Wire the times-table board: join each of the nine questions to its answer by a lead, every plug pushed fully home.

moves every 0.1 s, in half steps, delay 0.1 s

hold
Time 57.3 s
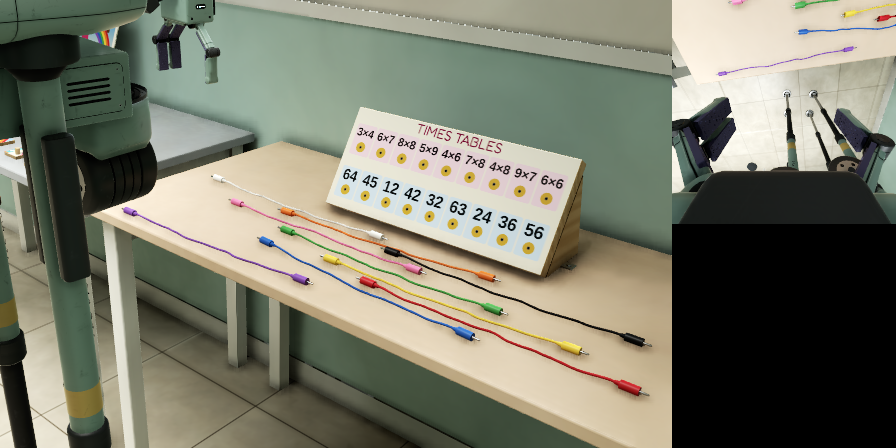C524 R440576574500600500567500426120e362554553

Re502510509
Re506522521
hold
Re505510509
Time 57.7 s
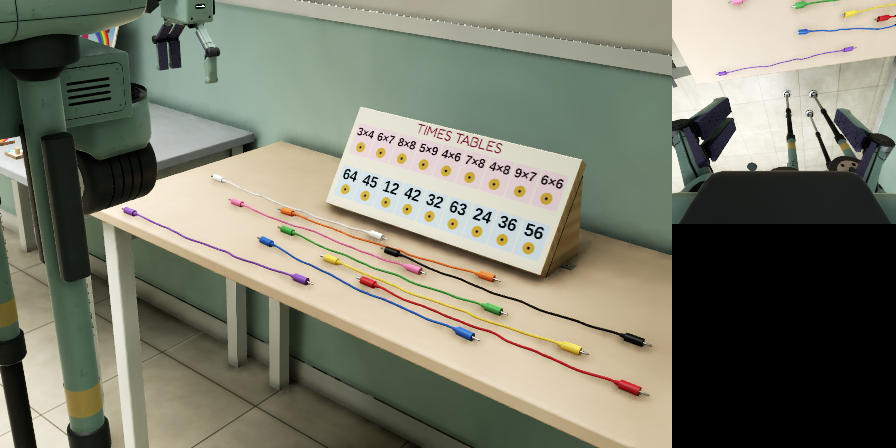C524 R440576574500600500567500426120e362556555

hold
hold
hold
B500499500
B501495501
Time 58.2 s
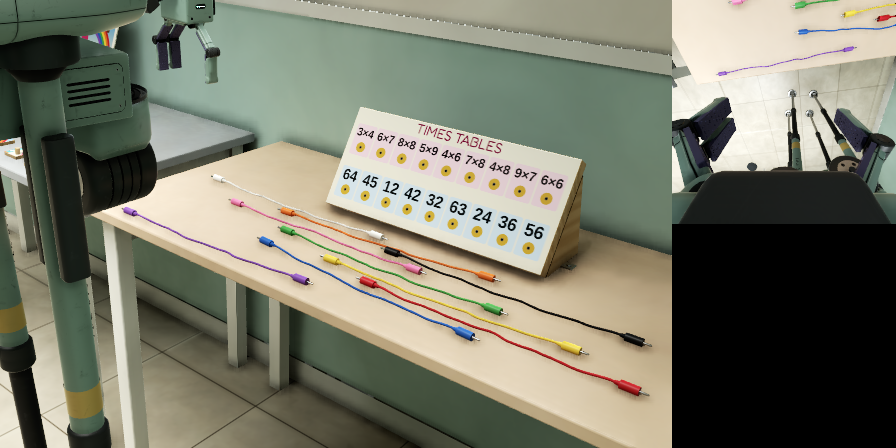C524 R440576574500600500567500426120e363558556

B503490503
B504484505
B505478507
B506473509
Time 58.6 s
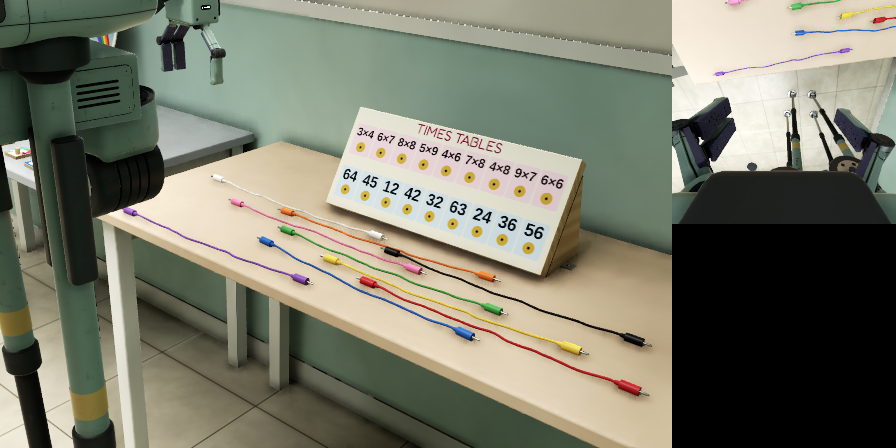C524 R443576572500600500568500426120e365558554

B508469510
B509466511
B510463511
B510460512
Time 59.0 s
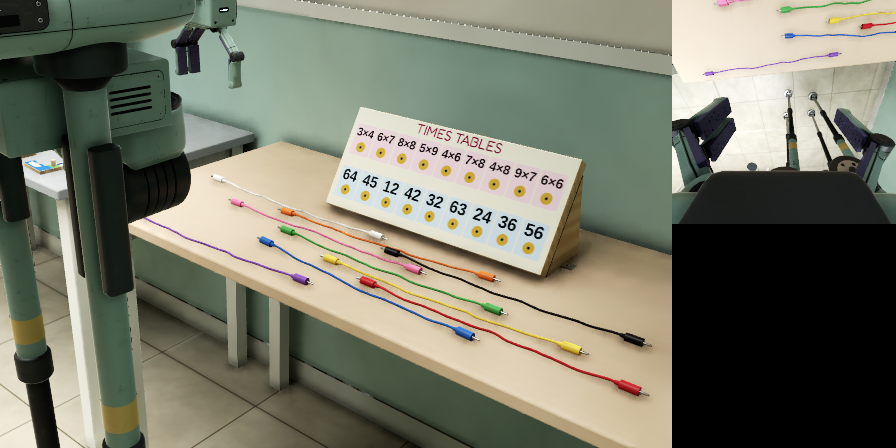C524 R452576566500600500570500429120e374558546

B510458513
B511457514
B511458514
B510459513
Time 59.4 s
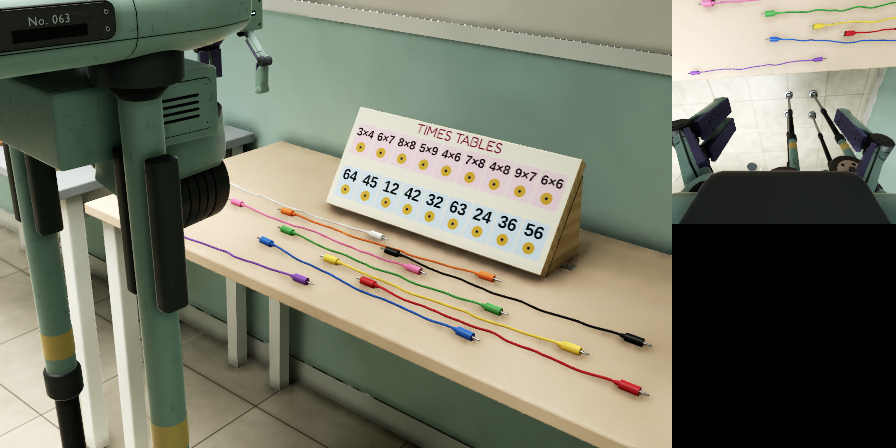C524 R463576558500600500573500431120e386558535

B510460512
B509462511
B509465511
B508469510
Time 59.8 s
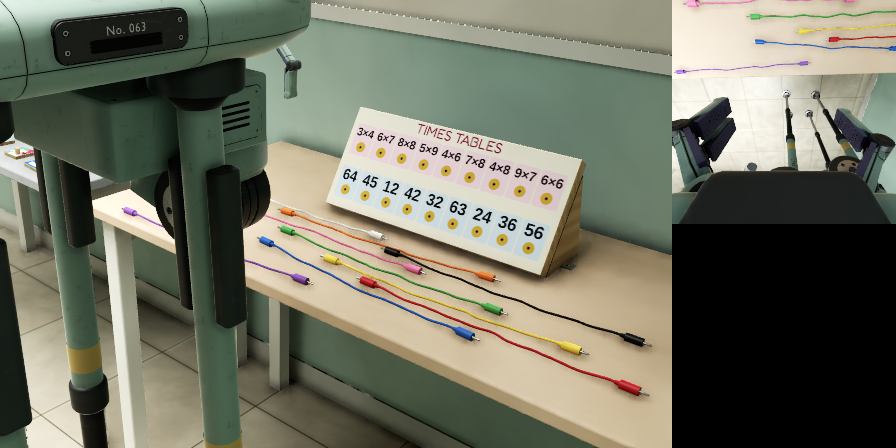C524 R474576552500600500575500434120e398558526

B507473509
B505478507
B504483505
B503489504
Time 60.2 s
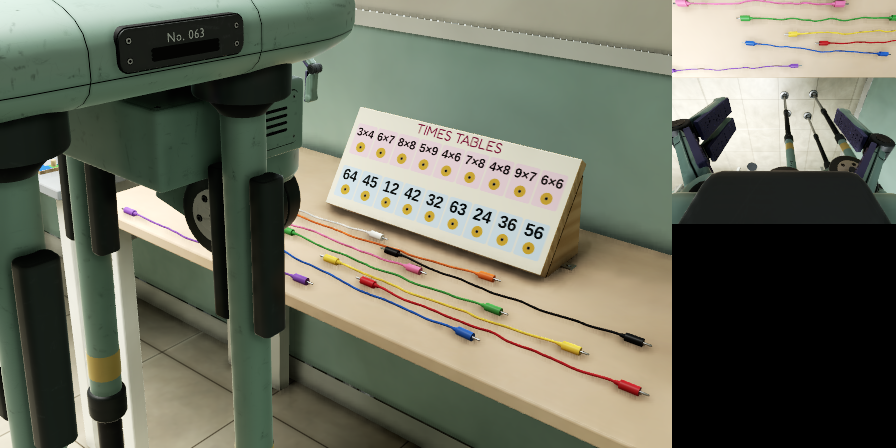C524 R481576548500600500577500436120e406558519

B502495502
hold
hold
hold
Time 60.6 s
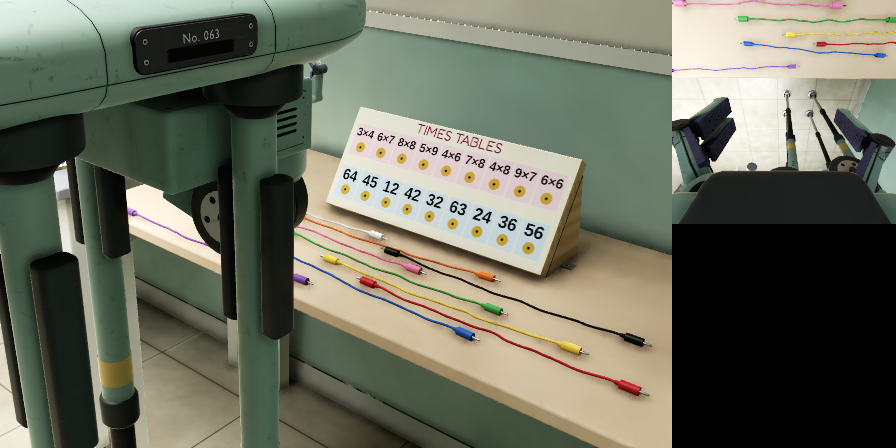C524 R482576547500600500577500436120e408558518

hold
R519522505502516499460e503492498
R540546510503532498460e506482495
R558568513505548496460e512498516
R571582516505558494460e523528546
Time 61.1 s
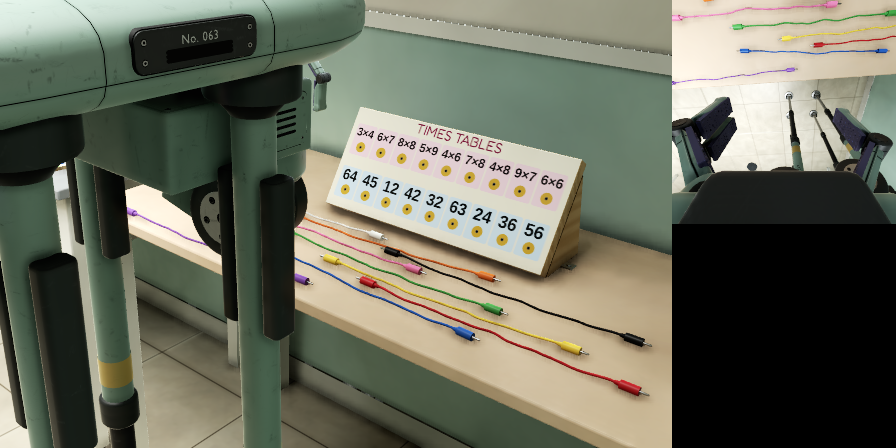C524 R486581548501600501569500428116e409556518

R577586519504562492460e528556566
R579588517503564490460e536566570
R578588516503564490460e540566565
R579590517503564490460
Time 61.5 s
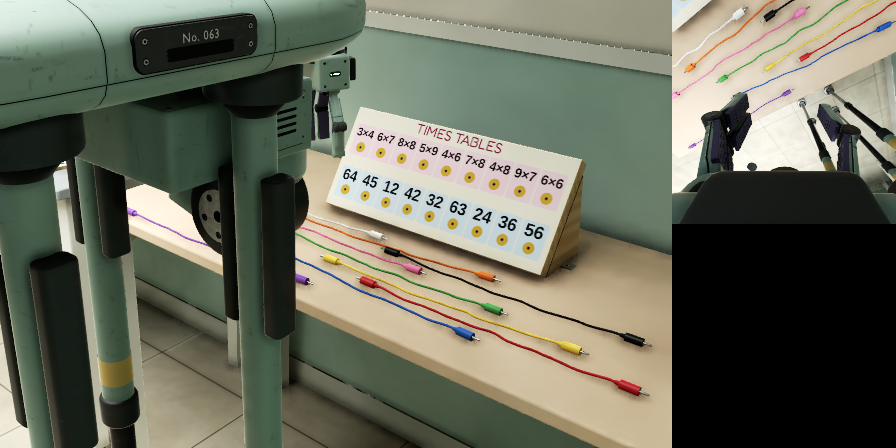C524 R502599552506600502532500405082e415565530

R579588517501564492460
R579588517501564492463
R579590517500564490500e557568547
R579590517500564490500e556562540
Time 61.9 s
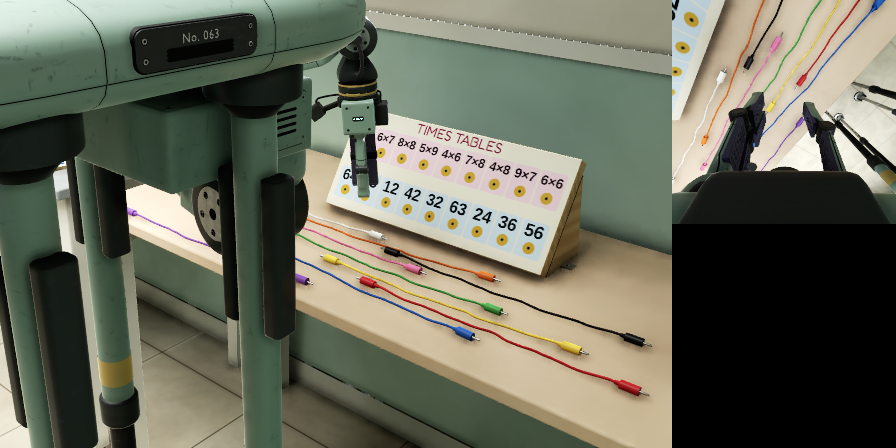C524 R516615555511599498491499400050e425580542

R572582515498560491500
R563572512498552494500
R549552511499538496500
R533536507499526496500
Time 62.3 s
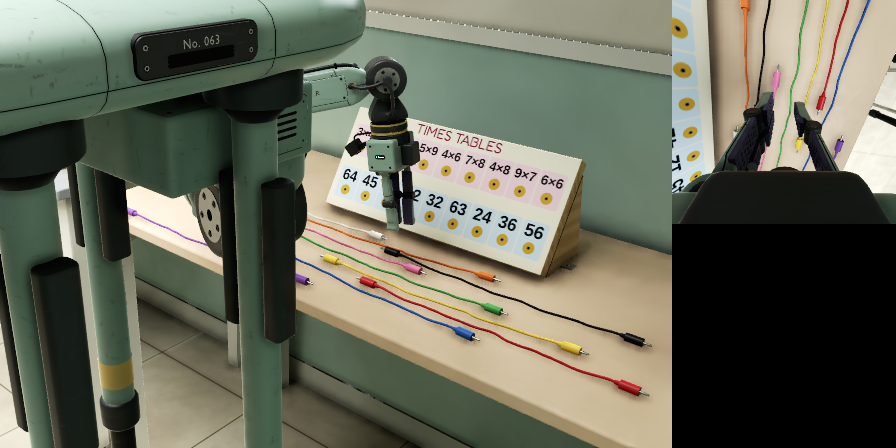C524 R533635559514598489446499416026e437592550

R517520502500514497500
R504506502
R500500500
hold
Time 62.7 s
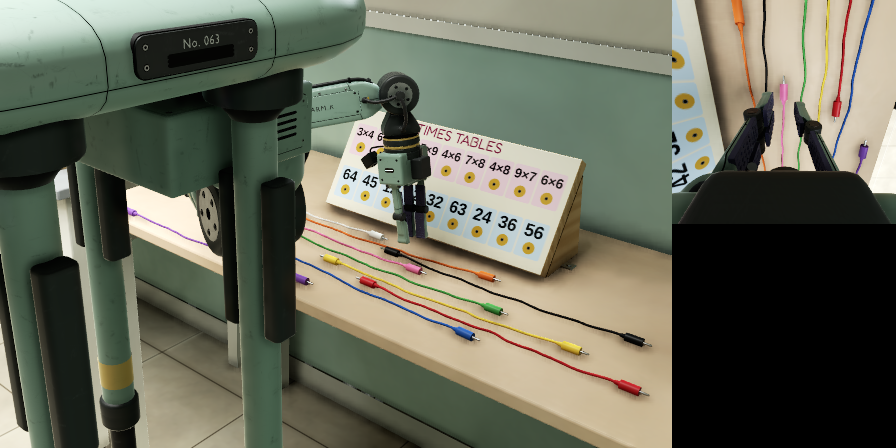C524 R538640560514598487436499423026e442596552

R500504500
R500522500
R500542500e495516496
R502556499e491524495
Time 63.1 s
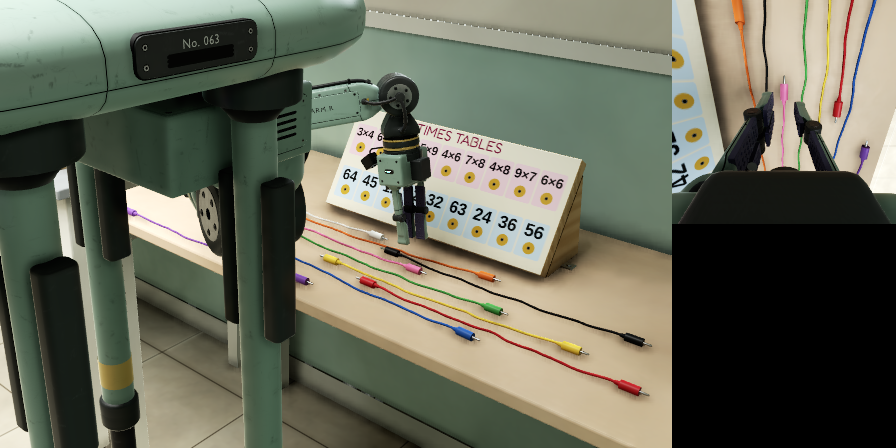C524 R538641560514598488436500423026e441597552

R500560500e496526495
R500550500
R501534502
R500518500
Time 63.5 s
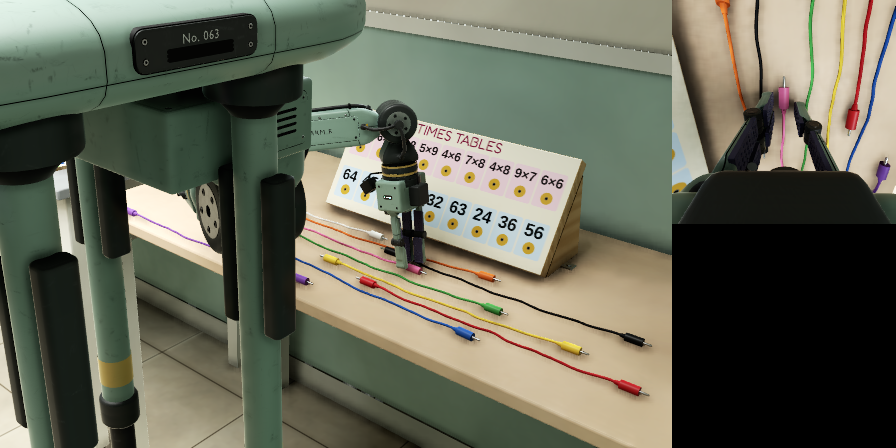C524 R538653560514598488436500423026e441602551

hold
hold
R500510500498500501474
hold
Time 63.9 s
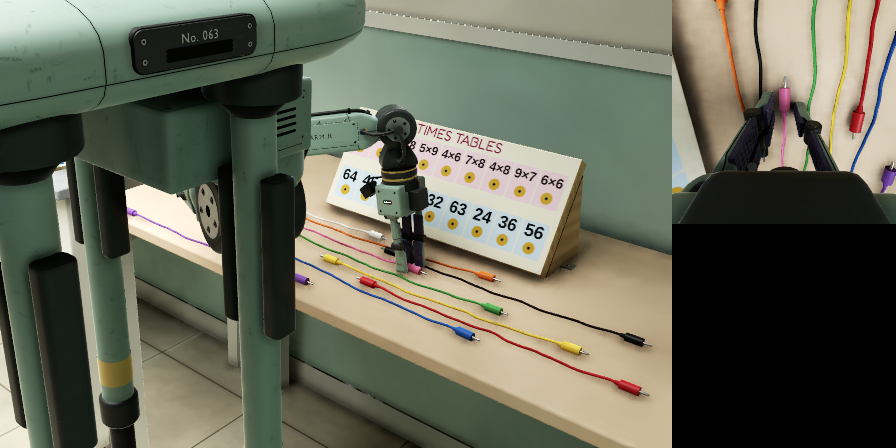C524 R538654560515598489436501423026e440603551

hold
hold
hold
R496508495
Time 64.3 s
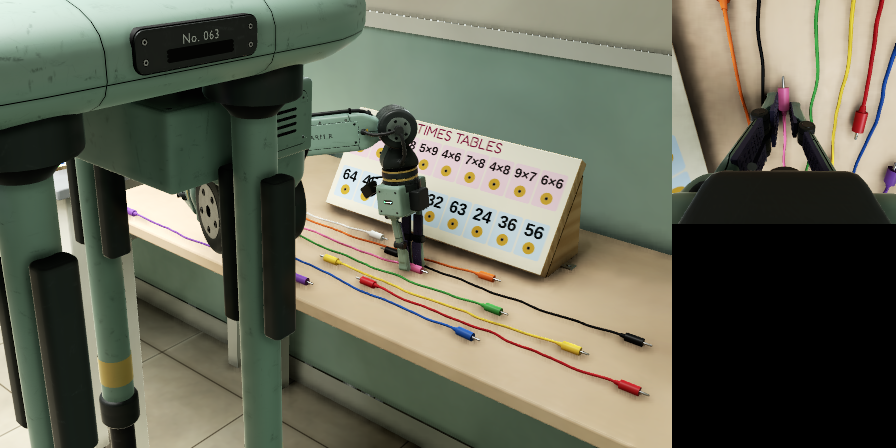C524 R538654561515598489436501423014e441603551

R496504495
R496484498498494501500
R495460504501486504500
R497444510505470509500
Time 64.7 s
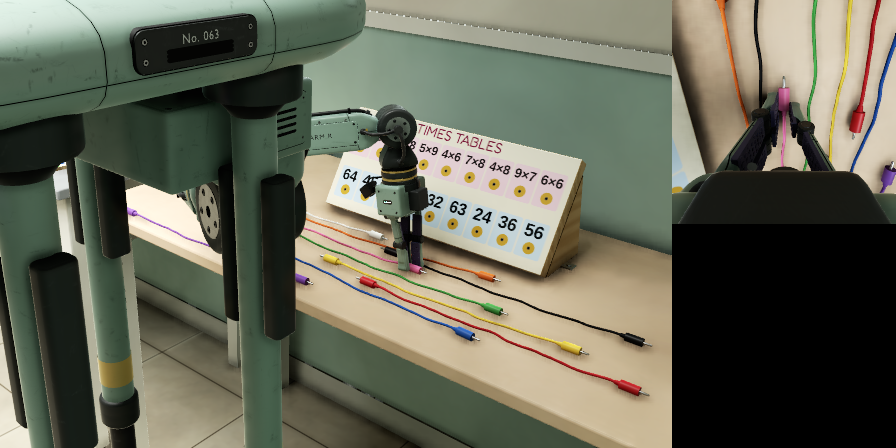C524 R538653560515598489437500422013e440603551

R496446511507456512500e512444509
R493452518507450515500
R491456522506448518500
R489464529503448518500
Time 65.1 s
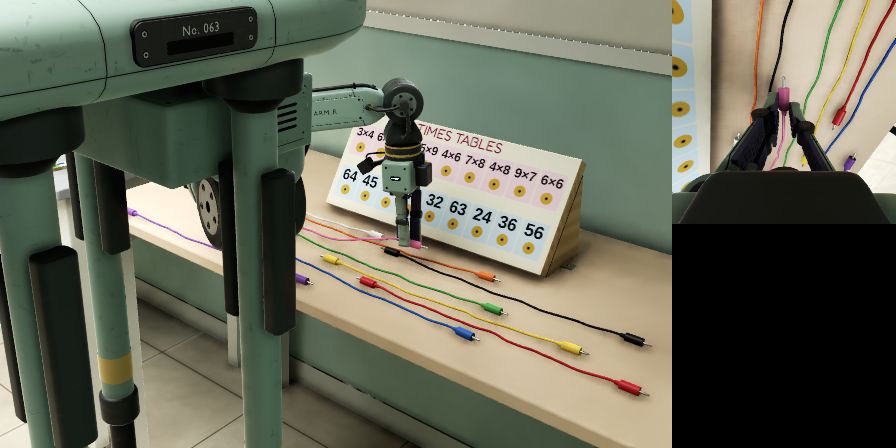C524 R537642563508600497462500407013e443592552

R486468538503448518500e522452506
R483476543502446519500
R481480545502446519500
R483484546499448518500e529464505
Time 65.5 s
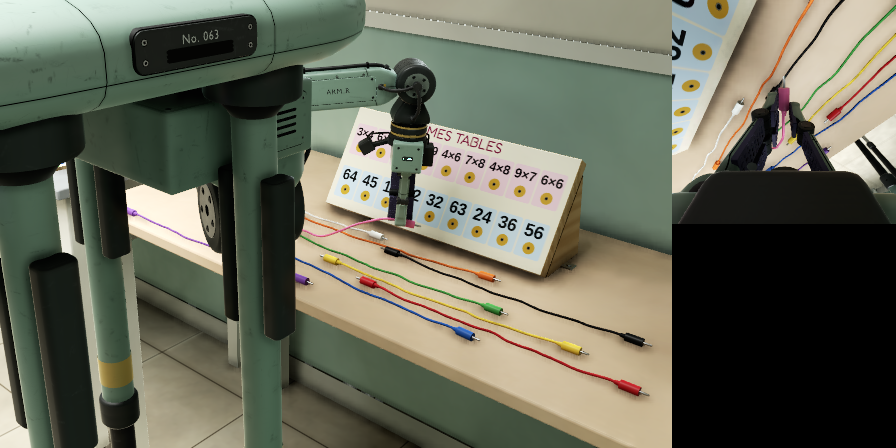C524 R534635570496600500500500400013e448583554

R483490546496450518500e528450501
R484490548495446516500e538456504
R488494547495446516500e540464502
R497500545492448516500e548470503
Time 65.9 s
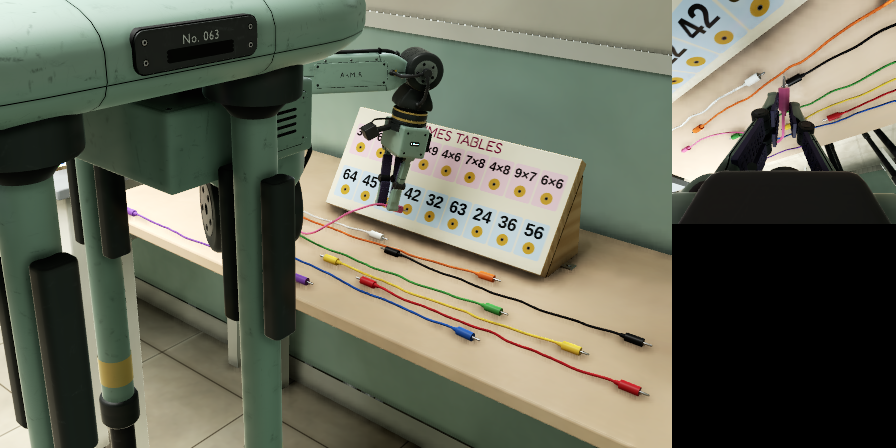C524 R530632580484598493539500408013e455575555

R507506545491450515500e556488507
R516514538491454512500e556510510
R520522530492462509500e553520510
R522524526496478505500
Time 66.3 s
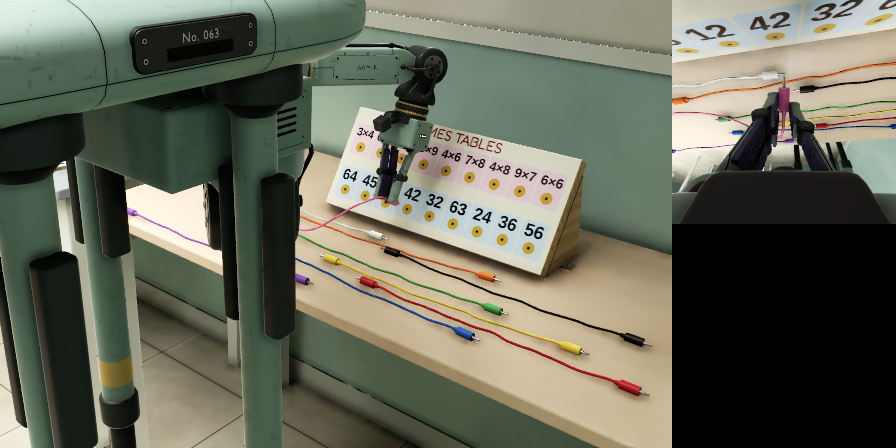C524 R531633590479595479570500429013e466572556

R522520526
R515512516
hold
hold
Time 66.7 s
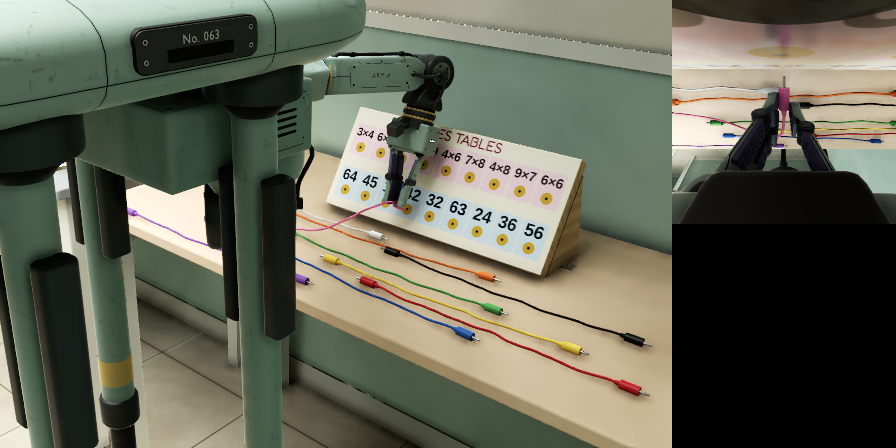C524 R535637594479594474577500436013e475576558

hold
R502502506
R505504509
R507506510
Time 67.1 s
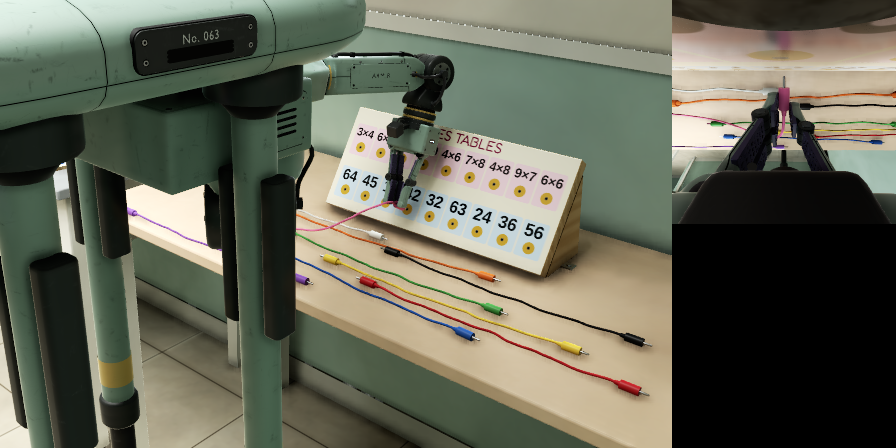C524 R535637595479595475577500436013e475576558

R506504508500500500500
R505504506
R505504506
hold
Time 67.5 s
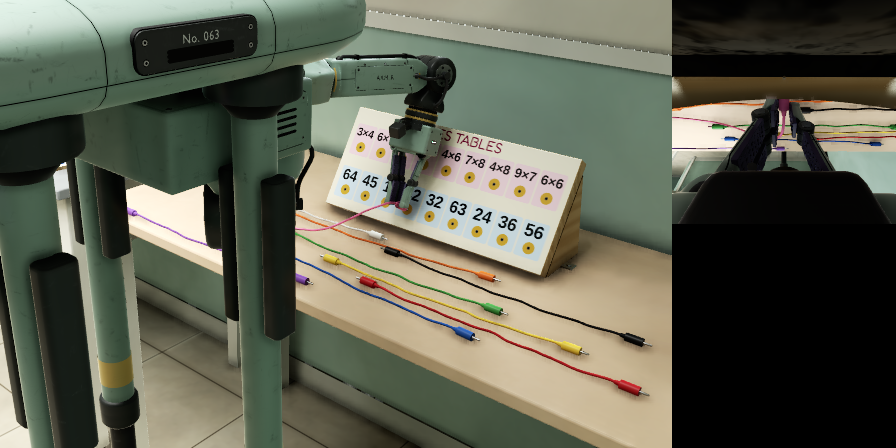C524 R537638596479594474577500436013e477577558

hold
hold
R507508510
R512512516
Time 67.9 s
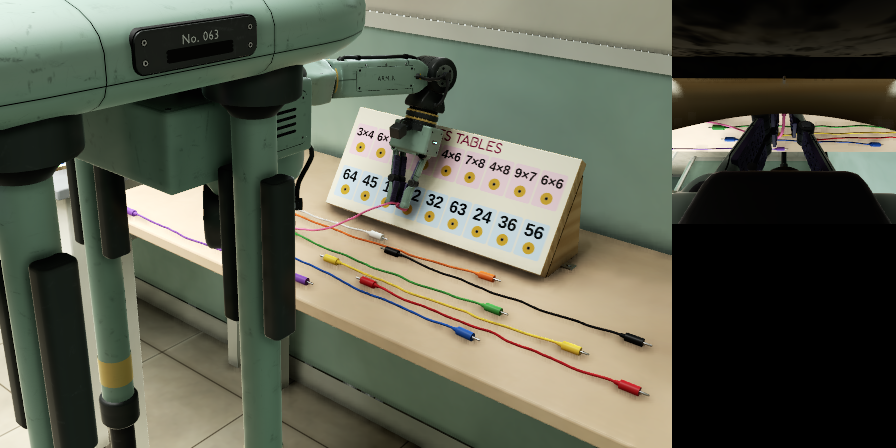C524 R537639597479594474577500436013e478578558

R514512515
R514512515
hold
hold
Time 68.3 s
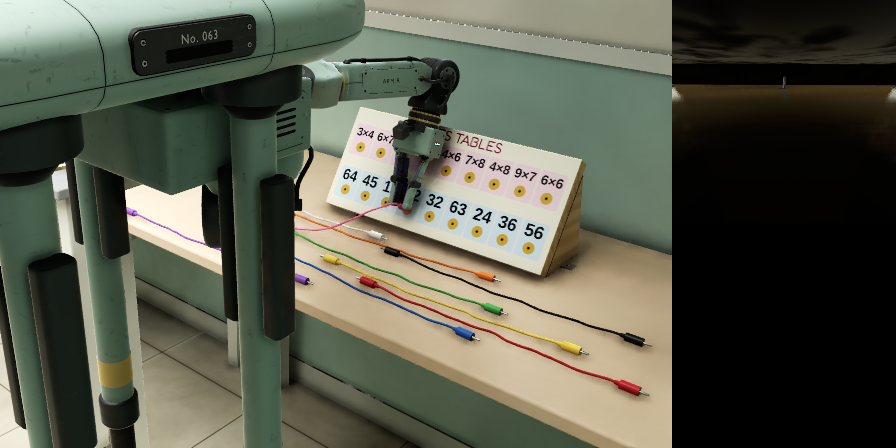C524 R538640599479594475577500436014e481579558

R502504503
R499500498
hold
hold
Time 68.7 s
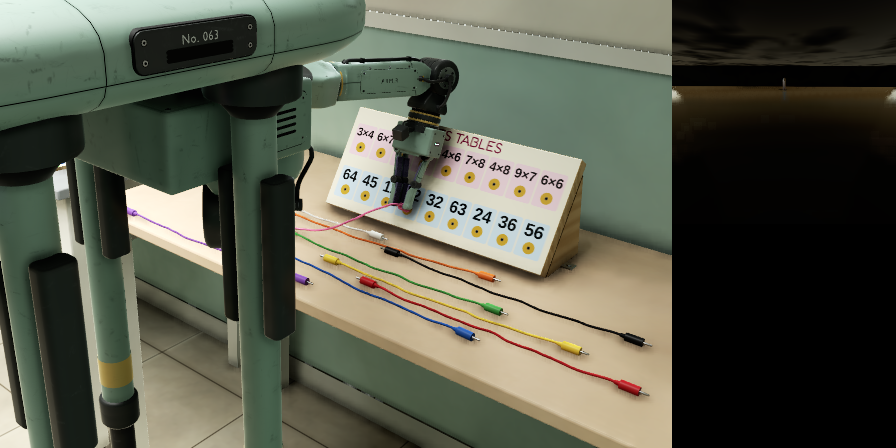C524 R538640599479594475577500436013e480579558

R499500498500500500513
hold
hold
hold
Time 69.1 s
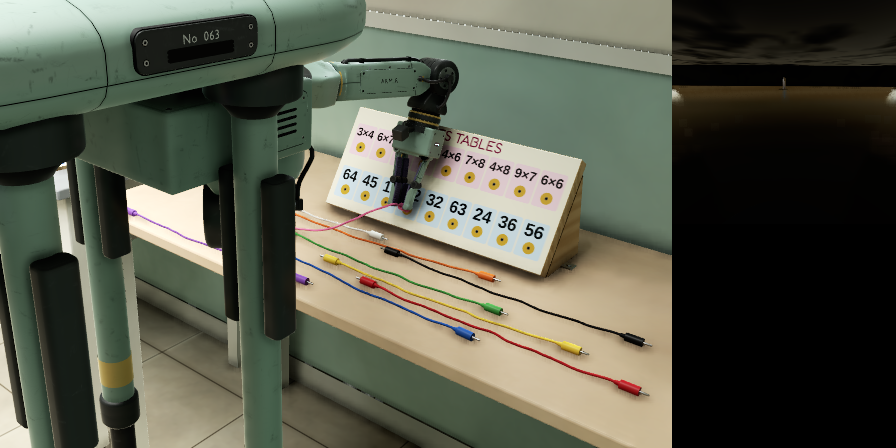C524 R538640598479595475577500436018e480579558

hold
hold
R500496500
R503478500502494499500
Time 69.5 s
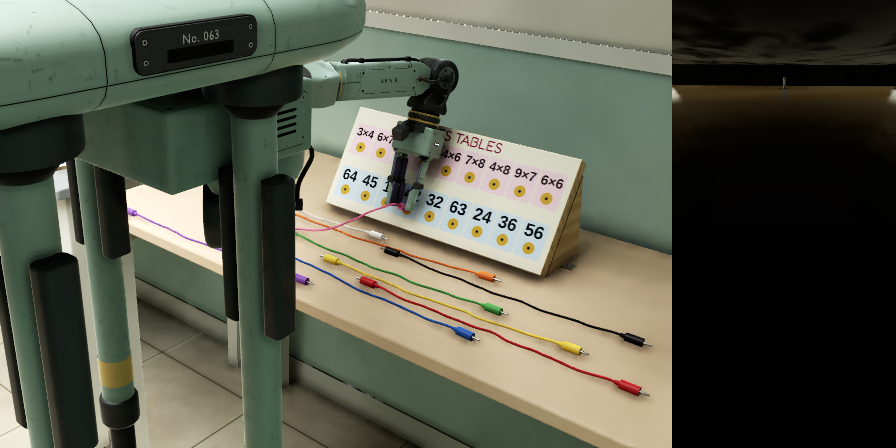C524 R538640598479594475577500436026e480579558

R503458498503484498500e489474496
R501454489508466494500e462466494
R501462479514450492500e438466492
R498474468517444492500
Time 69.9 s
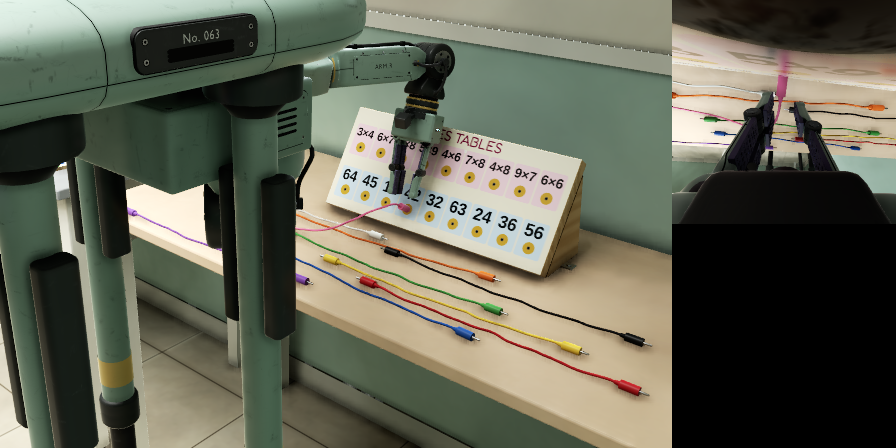C524 R539632597486596476587500451026e477574557

R499482463517444492500
R498490458518442494500
R495496458518444497500e439466479
R495502458517444499500e453460478
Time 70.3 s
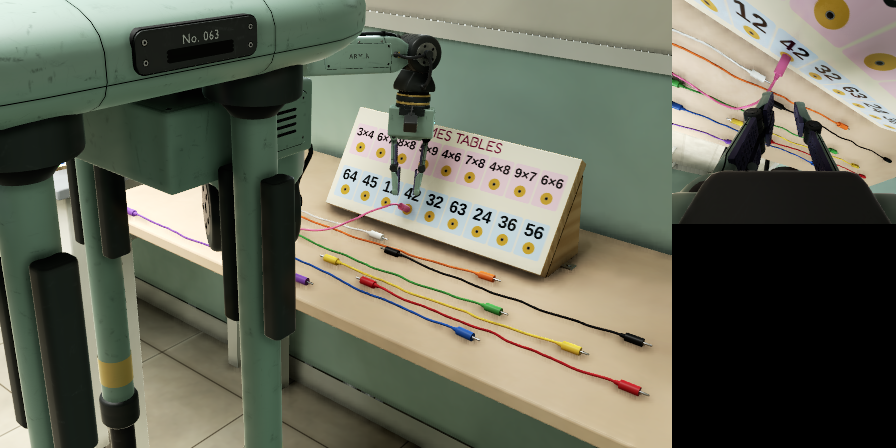C524 R538629589499599487600500491026e461568555

R495506458518444501500e462478484
R494510459518444504500e470494490
R494514459516442505500e479506496
R496520462516442508500e493508500
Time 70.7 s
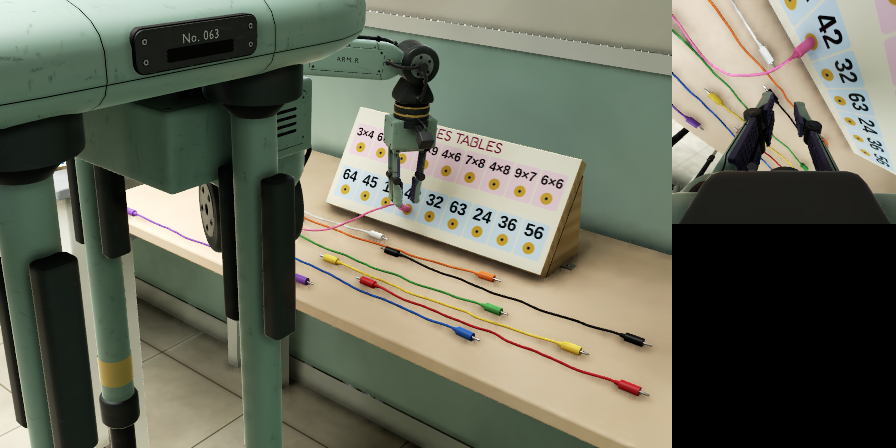C524 R537630580499600501595500532026e452563551

R496528468516444508500
R495530474515448509500e518496504
R495528481512454509500e519516511
R497522487509466508500e517524512
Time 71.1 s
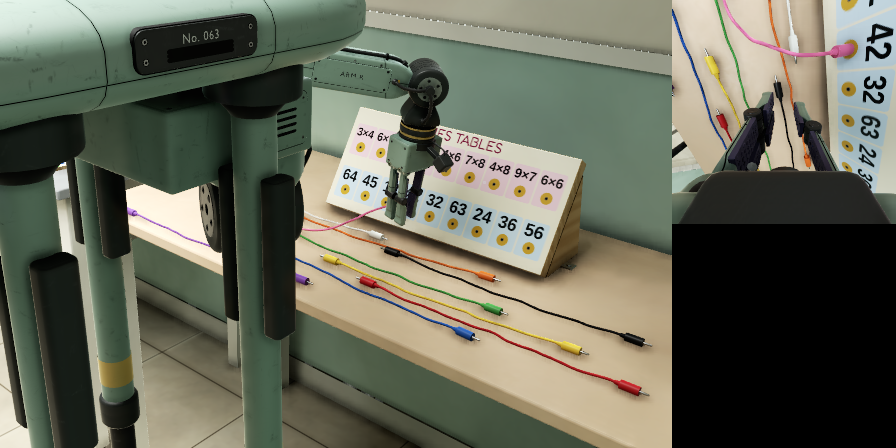C524 R536636573491599511575500566026e453563551

R498516491505476506500e515508506
R499508496e512500503
R500502500501496502500
hold
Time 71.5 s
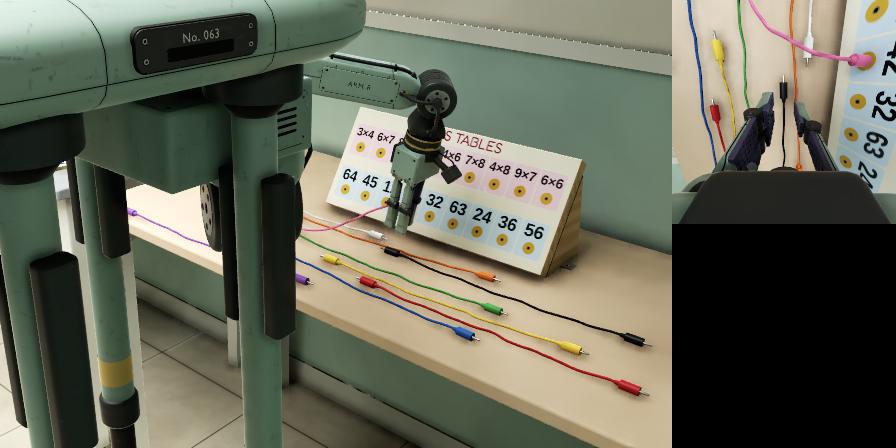C524 R536639572486598513565500576026e456566553

hold
R500520500
R500542500499498498500
R499560498
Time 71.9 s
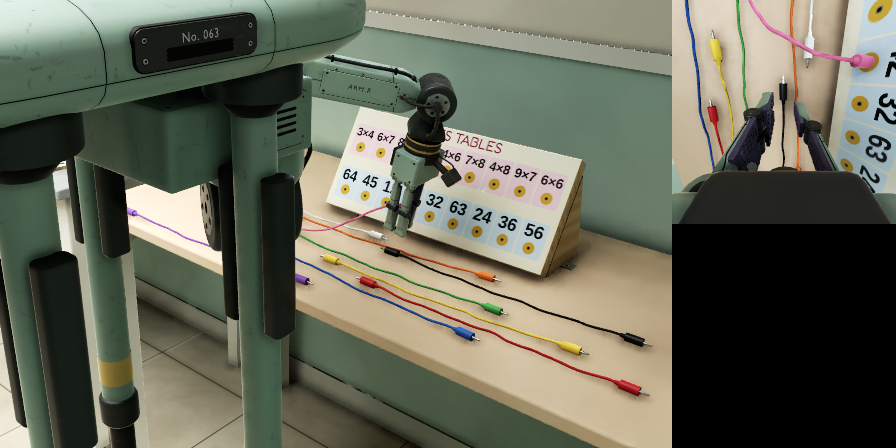C524 R536642572485598513564500577026e456566553

R497560500500498500500
R500548500e506518505
R500534500
R500518500
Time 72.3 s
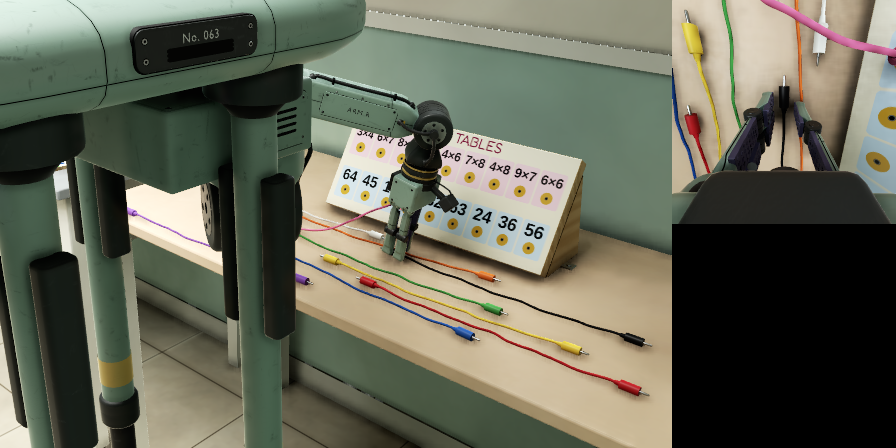C524 R536653572485598512563500577026e457573555

hold
hold
hold
R499506498498500501474
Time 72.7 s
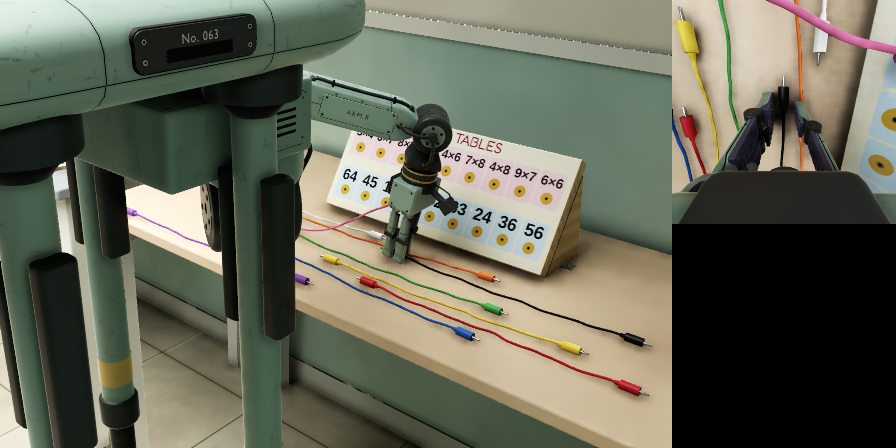C524 R536654572486598513563499577026e457573555

hold
hold
hold
hold
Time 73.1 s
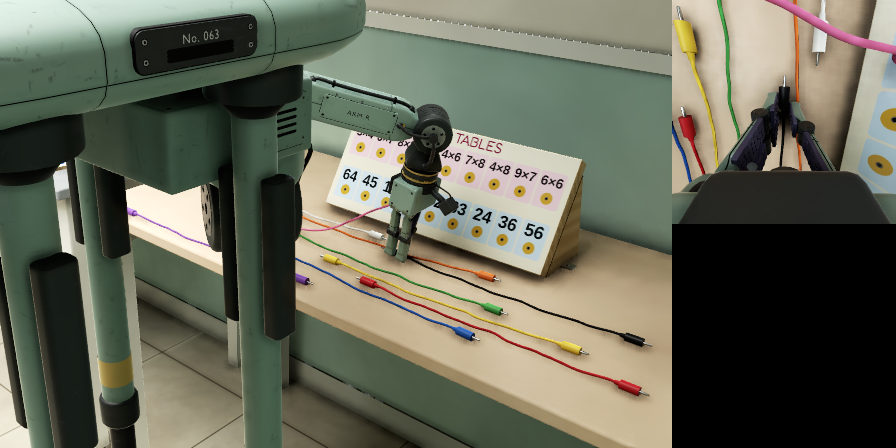C524 R536654572486598513563499577013e457573555

hold
R500496497498502501500
R502476496497508500500
R506456498495518496500
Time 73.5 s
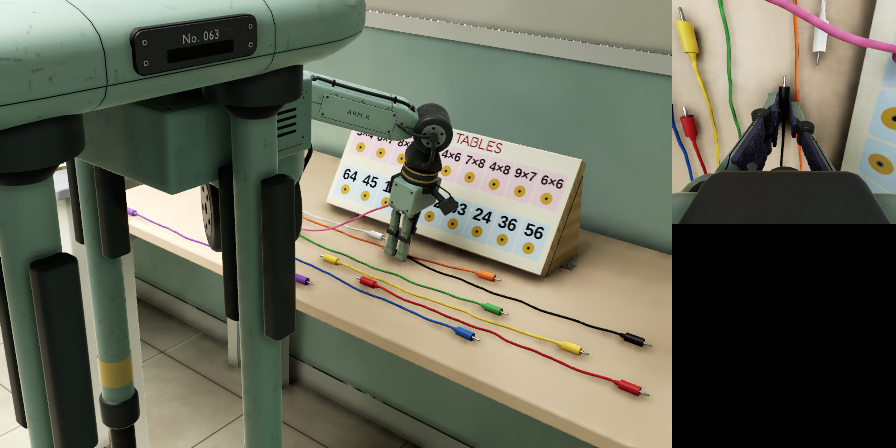C524 R536653572486598512564500577013e457573555

R507452500491534492500
R509458498487546490500e474498492
R509464498484552489500e475502494
R510464497485552491500
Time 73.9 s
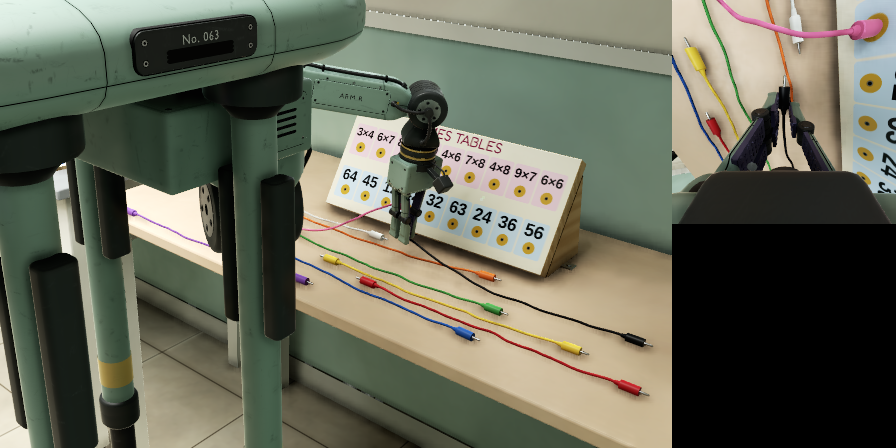C524 R537644571494600508582500557013e453572554

R512464496484554492500
R514464495482554493500
R516466495482552496500
R521466494482554499500e530506510
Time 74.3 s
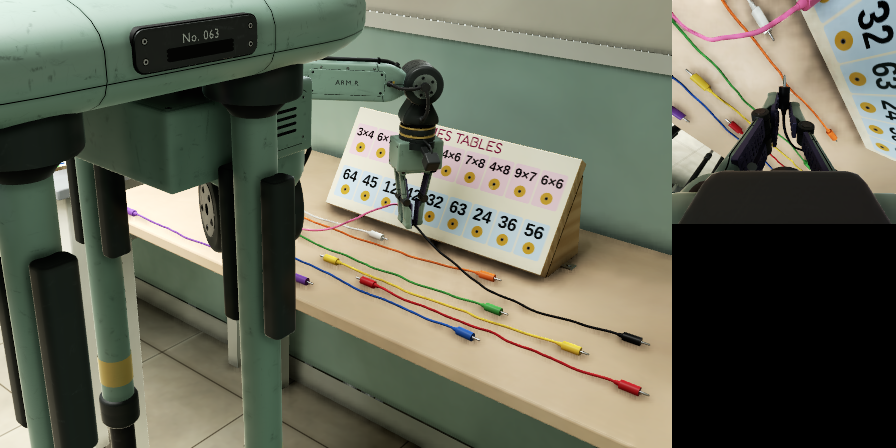C524 R540636571501600496598500520013e451574554

R524474492483554501500e541504511
R528480494483554501500e550506512
R533492497482554503500e561512514
R534502504484554505500e571516514
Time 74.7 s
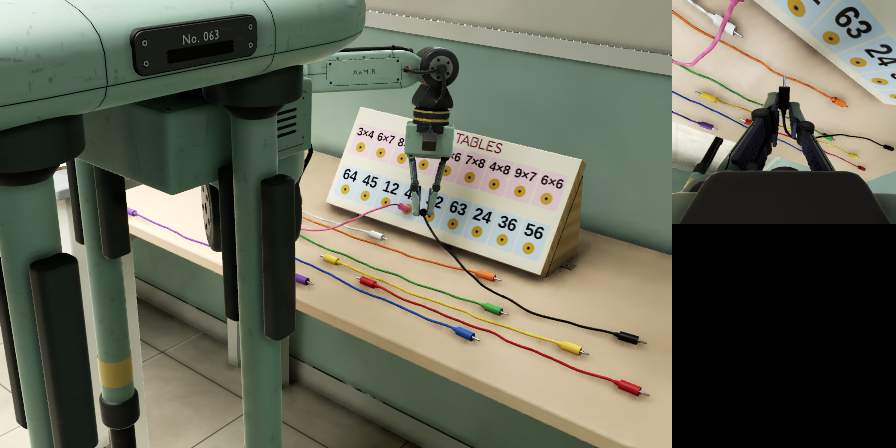C524 R545630569497599483598500481013e459575556

R528514514484552505500e571516511
R523518520485550507500e572500505
R519516521488544507500e568486500
R520516523492536506500e562478495
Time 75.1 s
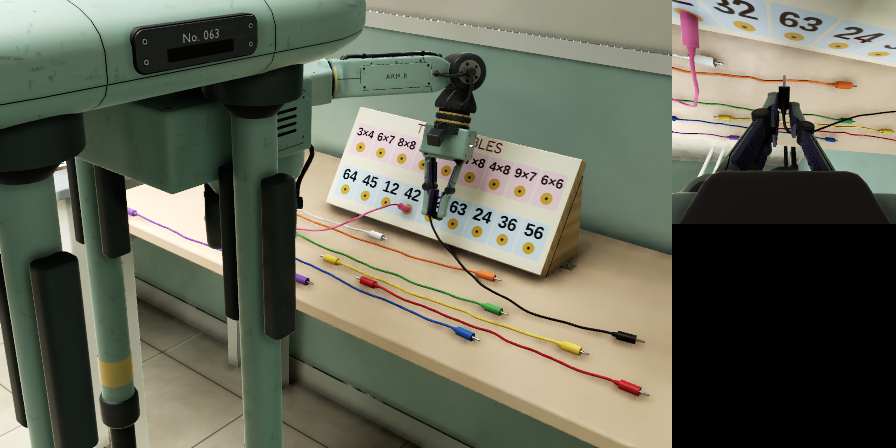C524 R551633572484595474584499446013e474578558

R521520527498520504500e552486495
R518518524e533498497
R510510513e514502499
hold
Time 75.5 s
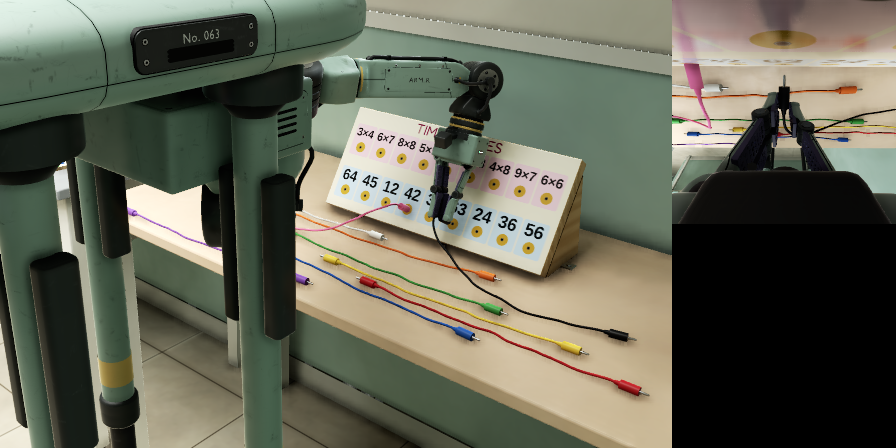C524 R555637577479594474577500436013e485575557

hold
hold
R504502505499498498500
R507506510
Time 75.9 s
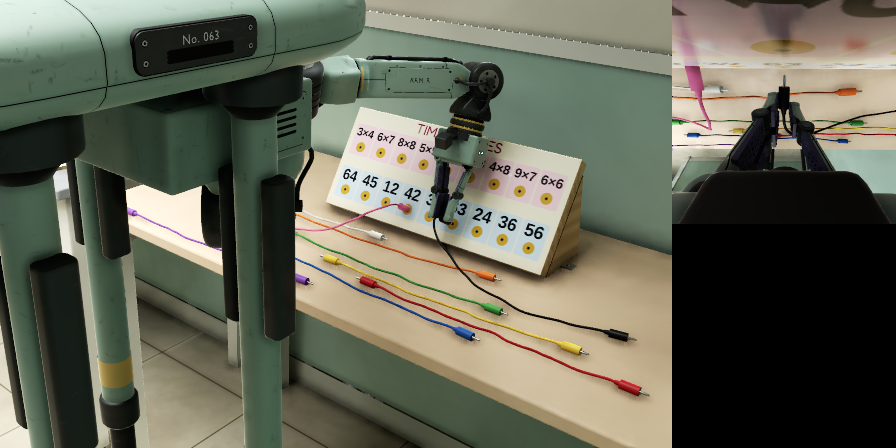C524 R555637577479594475577500436013e485575557

R509508511500498500500
R509508511
R506506508
hold
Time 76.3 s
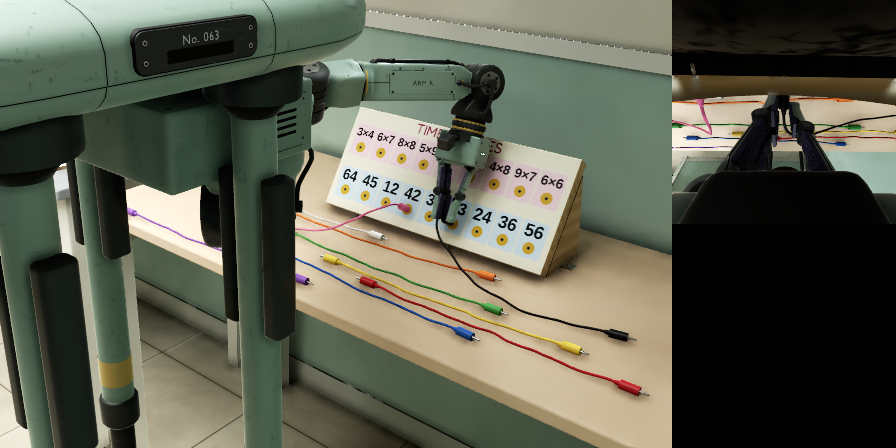C524 R557638579479594474578500437013e488577557

hold
R507508510
R512512516
R512512516
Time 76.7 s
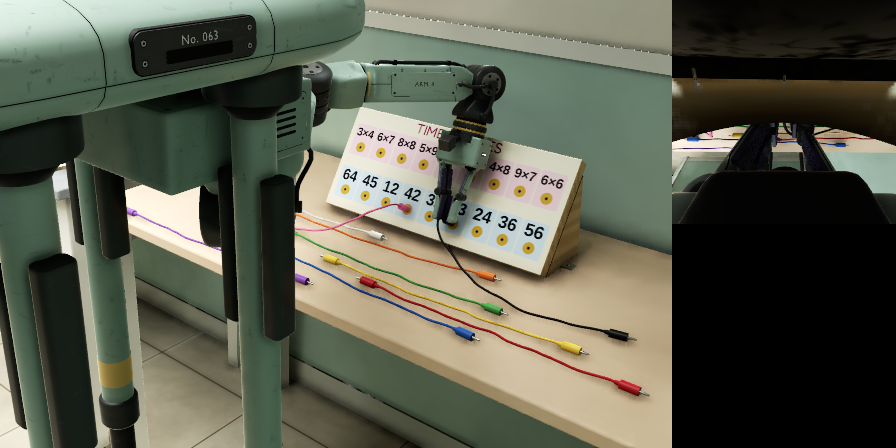C524 R558639580479594473578500437013e489578557

R512512516
R509510511
hold
R501504502
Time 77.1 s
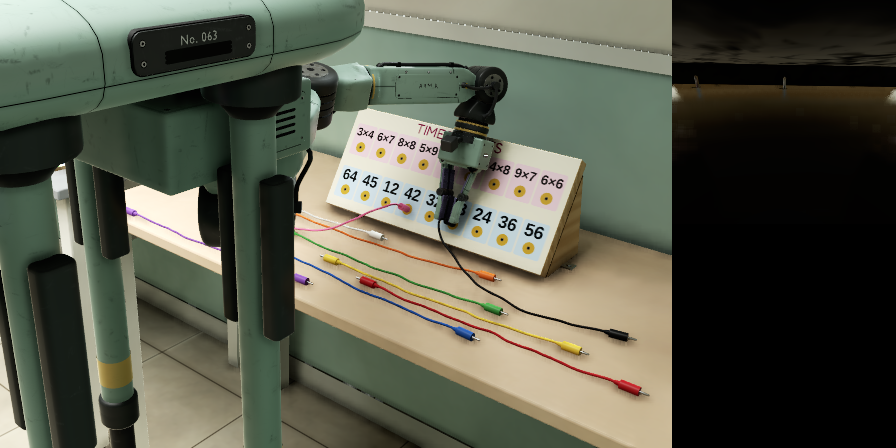C524 R559640582479594474578500437012e491579557

R499502498
R498500497
hold
hold
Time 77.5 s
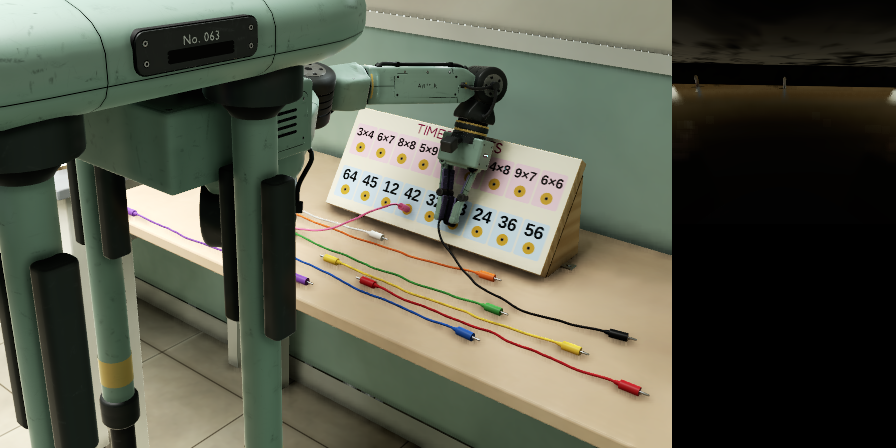C524 R559640582480595475578500437012e490578557

R499500498498500501514
hold
hold
hold
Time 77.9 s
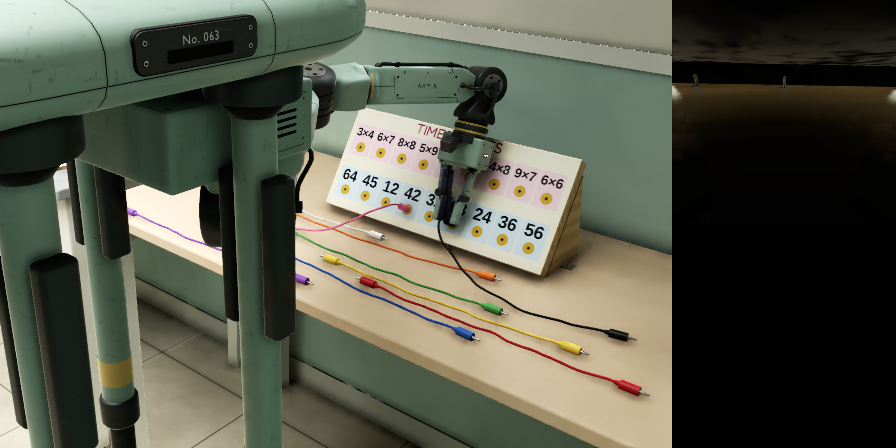C524 R559640581479594474578500437022e490579557

R500496500500502500500
R503478500502508499500
R506458498505516496500e499470496
R509456488508530491500e489462496
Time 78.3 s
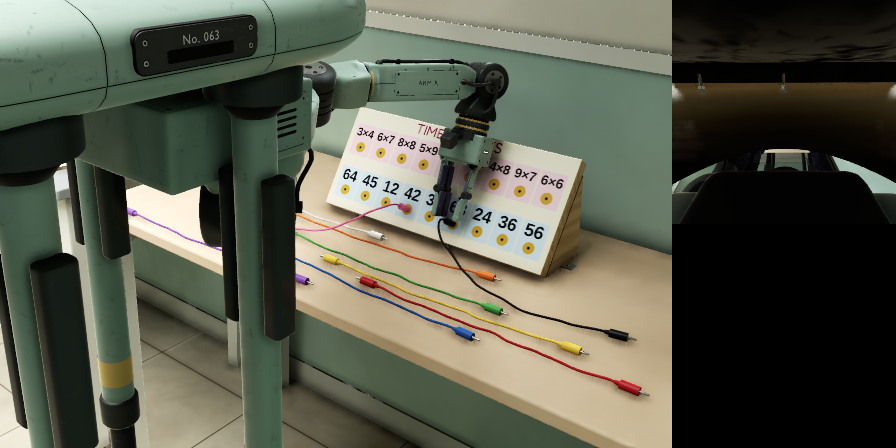C524 R559637581479595476575500434026e490578557

R511462479510546487500e479466496
R512476470511554484500e474478500
R515482463511556484500e469480499
R517490459508556484500
